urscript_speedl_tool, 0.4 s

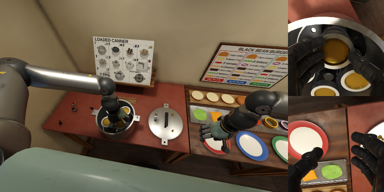R 340 586 175, 0 100 1, -98 -1 22, 45, tips 0 -30 145, 23 32 147, 0 32 147, -23 33 147. L -146 640 277, 1 100 1, -73 2 -68, 38, tips 0 29 145, 23 -26 146, 0 -27 146, -23 -26 146. Base. Camera 1595, 0 80 60, 100 0 0

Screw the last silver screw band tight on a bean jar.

speedl(in_tool([0.000, 0.000, 0.000, 0.00, 0.00, 0.00]), a=5) # right
rq_move(163) # right
set_thumb([0.000, 0.000, 0.000]) # right
set_index([0.000, 0.000, 0.000]) # right
set_middle([0.000, 0.000, 0.000]) # right
set_ring([0.000, 0.000, 0.000]) # right
speedl(in_tool([-0.007, -0.002, 0.009, 0.00, 0.04, 1.97]), a=5) # left
rq_move(178) # left
set_thumb([0.000, 0.000, 0.000]) # left
set_index([0.000, -0.001, 0.002]) # left
set_middle([0.000, 0.000, 0.000]) # left
set_ring([0.000, 0.000, 0.000]) # left
set_base([0.000, 0.000, 0.000])
